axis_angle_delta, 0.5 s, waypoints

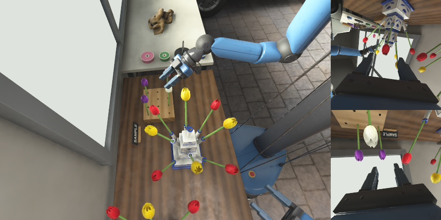R 545 -333 1035, 81 6 -58, -8 100 -2, 45. L 406 204 994, 35 -92 -15, 93 36 -4, 67. Base. Camera 665 121 1618, -11 -48 -87, -94 33 -7

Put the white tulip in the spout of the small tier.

right position: -1.4 -2.6 -4.8; rotation: 0.39 -0.88 -0.27 2.9
left position: 0.0 0.0 0.0
base: 0.0 0.0 0.0
